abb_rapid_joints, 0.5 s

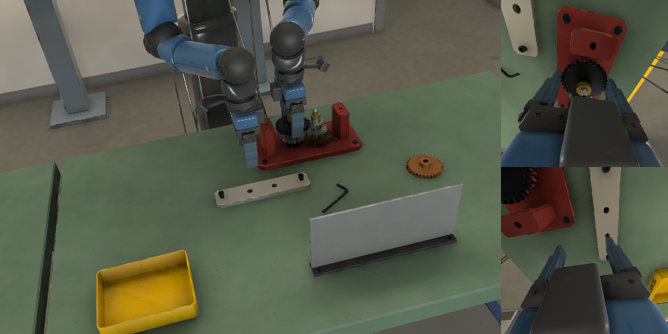R joints -8 -4 109 0 -104 -65, 405 -171 83, 1 0 -100, 96 -30 0, 78. L joints -40 3 100 0 -104 -68, 369 -22 82, 0 0 -100, -95 30 0, 84. Torso joints 845. Base. Camera 1275 -585 807, -70 34 -63, 50 86 -10
T_ROB_R: MoveAbsJ [-7.8,-4.5,108.7,0.0,-103.9,-65.0], vmax, fine, tool0;
T_ROB_R: g_MoveTo 77.8;
T_ROB_L: MoveAbsJ [-39.6,3.1,100.3,-0.1,-103.5,-67.9], vmax, fine, tool0;
T_ROB_L: g_MoveTo 83.7;
Set_torso [844.8];
Set_base [0.0,0.0,0.0];

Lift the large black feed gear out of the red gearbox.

T_ROB_R: MoveAbsJ [-10.4,-14.9,126.8,0.1,-111.8,-62.3], vmax, fine, tool0;
T_ROB_L: MoveAbsJ [-39.5,4.3,106.4,0.0,-110.8,-68.0], vmax, fine, tool0;
T_ROB_L: g_MoveTo 73.0;
Set_base [0.0,-0.1,0.0];
